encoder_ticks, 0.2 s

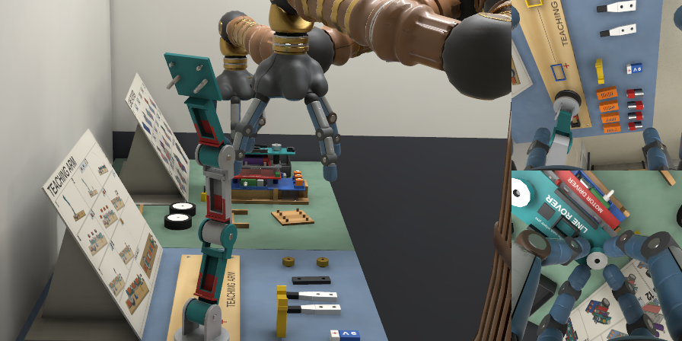R joints -42 78 93 114 -79 -95 -74, 597 -351 152, -3 3 -100, 100 2 -2, 29, tips 0 -24 179, 24 0 178, 0 24 179, -24 0 178. L joints 75 88 -81 135 95 -97 99, 480 333 287, 0 0 -100, -78 -63 0, 195, tips 0 110 179, 110 0 179, 0 -110 179, -110 0 179. Torso joints 394. Base. Camera 506 1751 652, 2 -96 -27, -100 -2 2
1575,2937,3103,3343,1153,973,1210,29,0,-24,179,24,0,178,0,24,179,-24,0,178,2906,3051,1126,3584,3127,940,3169,195,0,110,179,110,0,179,0,-110,179,-110,0,179,394,0,0,2048

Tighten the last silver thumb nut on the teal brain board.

1557,2925,3090,3363,1171,976,1096,29,0,-24,178,24,0,179,0,24,179,-25,0,178,2906,3052,1126,3584,3128,940,3169,195,0,110,179,110,0,179,0,-110,179,-110,0,179,394,0,0,2048
